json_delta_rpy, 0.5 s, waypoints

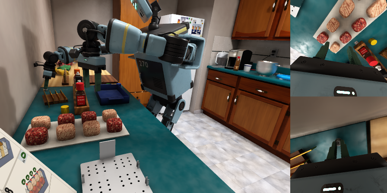R 657 -434 31, 23 -8 -97, -27 -96 1, 13. L 584 213 192, 0 -1 -100, 26 -97 1, 58. Base. Camera 826 826 378, -62 -72 -32, -77 63 7

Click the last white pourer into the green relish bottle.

{"right": {"position": {"x": -5.9, "y": 9.4, "z": 29.0}, "rotation": {"roll": 0.0, "pitch": 0.0, "yaw": 1.3}, "grip": 0.06}, "base": {"forward": -0.1, "left": -0.1, "turn_left": 0.0}}
